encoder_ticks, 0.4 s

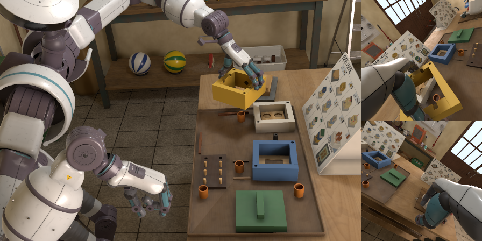R joints -4 56 61 141 72 -99 26, 392 -499 279, -1 0 -100, 99 -13 -1, 17, tips 21 32 154, 23 84 155, 9 55 93. L joints 130 60 -116 108 91 -41 7, 718 232 190, 0 0 -100, -75 66 0, 119, tips 21 26 144, 30 -144 143, 6 -144 146. Torso joints 487. Base. Camera 516 -1236 1054, -3 82 -57, 99 -4 -10
2002,2686,2739,3657,2867,916,2340,17,21,32,154,23,84,155,9,55,93,3531,2728,731,3279,3086,1580,2127,119,21,26,144,30,-144,143,6,-144,146,487,0,0,2048

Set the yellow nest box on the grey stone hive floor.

2000,2684,2736,3657,2864,917,2338,18,21,32,154,23,84,155,9,54,93,3560,2737,701,3302,2920,1545,2415,119,21,1,151,30,-128,149,6,-133,148,488,0,0,2048
